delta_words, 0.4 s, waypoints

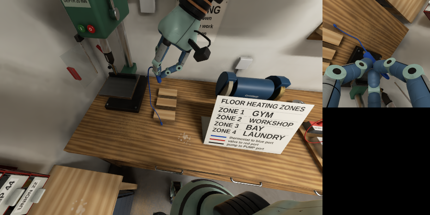R -8 210 280, -45 89 -7, -89 -44 11, 4, tips 0 -15 148, 7 0 142, -7 0 142. Base. Camera 675, 0 82 58, 100 0 0

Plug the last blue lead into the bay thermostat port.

R right 0 open 2t500503499i484496489m515495489 B498491500
